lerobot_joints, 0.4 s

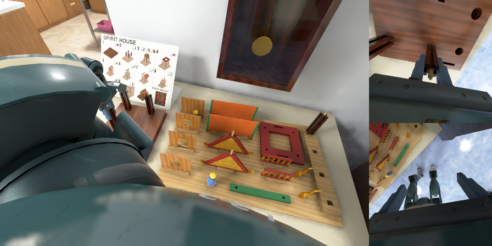R joints 125 44 -98 110 -61 97 -114, 382 -166 454, 0 0 -100, 0 -100 0, 110. L joints 106 116 -126 91 -97 69 -78, 185 636 115, 0 0 -100, -83 -56 0, 24. Torso joints 465. Base. Head 49 49. Camera 81 59 630, 44 50 -75, 75 -66 0
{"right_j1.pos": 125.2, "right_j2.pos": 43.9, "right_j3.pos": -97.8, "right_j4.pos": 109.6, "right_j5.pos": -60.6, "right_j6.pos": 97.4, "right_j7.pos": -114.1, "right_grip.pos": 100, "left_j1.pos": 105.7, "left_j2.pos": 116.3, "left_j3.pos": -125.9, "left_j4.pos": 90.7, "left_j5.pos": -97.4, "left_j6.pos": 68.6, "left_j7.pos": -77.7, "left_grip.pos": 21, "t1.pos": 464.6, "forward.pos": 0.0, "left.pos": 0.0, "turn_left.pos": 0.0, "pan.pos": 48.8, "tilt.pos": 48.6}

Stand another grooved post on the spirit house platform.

{"right_j1.pos": 125.2, "right_j2.pos": 43.8, "right_j3.pos": -97.7, "right_j4.pos": 109.5, "right_j5.pos": -60.5, "right_j6.pos": 97.5, "right_j7.pos": -114.1, "right_grip.pos": 100, "left_j1.pos": 106.2, "left_j2.pos": 116.5, "left_j3.pos": -126.1, "left_j4.pos": 90.7, "left_j5.pos": -97.8, "left_j6.pos": 68.8, "left_j7.pos": -77.7, "left_grip.pos": 34, "t1.pos": 463.9, "forward.pos": 0.1, "left.pos": -0.1, "turn_left.pos": 0.0, "pan.pos": 48.7, "tilt.pos": 48.6}
